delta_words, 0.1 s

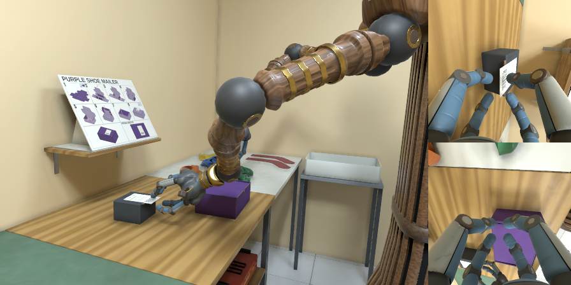R 77 302 1424, -25 97 -5, 42 7 -91, 30, tips 0 -25 179, 25 0 179, 0 25 179, -25 0 179. L -180 388 1102, -84 47 26, -53 -62 -58, 45, tips 0 32 179, 32 0 179, 0 -32 179, -32 0 179. Base. Camera 471, 1 16 99, 100 -3 0

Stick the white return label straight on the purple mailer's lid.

R right 0 tipaway 0t500500500i500500500m500500500r500500500 L left 16 down 4 away 5 tipaway 0 close 1t500499500i500500500m500500500 B500500500
